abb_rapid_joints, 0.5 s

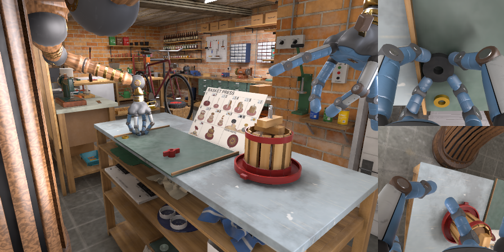R joints 83 111 -103 107 -52 90 138, 456 -496 328, -39 23 -89, 53 85 -1, 27, tips 0 -24 179, 146 0 158, 0 23 179, -146 0 157. L joints 81 82 -113 104 -104 70 -21, 552 525 25, 0 -1 -100, 67 -74 0, 47, tips 0 31 178, 38 1 178, 0 -36 178, -29 0 178. Torso joints 465. Base. Camera -117 -721 439, 61 74 -27, 77 -64 -2
T_ROB_R: MoveAbsJ [82.9,111.2,-102.8,106.9,-52.4,90.2,137.6], vmax, fine, tool0;
T_ROB_R: g_MoveTo 27.2;
T_ROB_R: Set_thumb [0.0,-23.7,178.6];
T_ROB_R: Set_index [145.5,-0.1,157.8];
T_ROB_R: Set_middle [0.5,23.1,179.1];
T_ROB_R: Set_ring [-146.2,0.0,157.4];
T_ROB_L: MoveAbsJ [80.6,81.6,-113.1,103.8,-104.2,69.7,-20.7], vmax, fine, tool0;
T_ROB_L: g_MoveTo 47.1;
T_ROB_L: Set_thumb [0.0,31.0,178.0];
T_ROB_L: Set_index [37.7,0.8,177.6];
T_ROB_L: Set_middle [0.2,-35.8,177.9];
T_ROB_L: Set_ring [-29.3,0.0,178.0];
Set_torso [464.6];
Set_base [0.0,0.0,0.0];

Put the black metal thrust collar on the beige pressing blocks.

T_ROB_R: MoveAbsJ [82.8,111.1,-102.9,106.9,-52.5,90.1,137.6], vmax, fine, tool0;
T_ROB_R: g_MoveTo 26.8;
T_ROB_R: Set_thumb [0.0,-23.2,179.1];
T_ROB_R: Set_index [144.7,-0.1,158.2];
T_ROB_R: Set_middle [0.4,23.2,179.1];
T_ROB_R: Set_ring [-146.2,0.0,157.6];
T_ROB_L: MoveAbsJ [76.6,84.5,-108.3,111.2,-101.9,74.9,-11.0], vmax, fine, tool0;
T_ROB_L: g_MoveTo 32.1;
T_ROB_L: Set_thumb [0.0,18.6,171.7];
T_ROB_L: Set_index [19.7,-0.5,170.1];
T_ROB_L: Set_middle [0.0,-16.9,169.9];
T_ROB_L: Set_ring [-11.1,-0.3,168.9];
Set_torso [465.8];
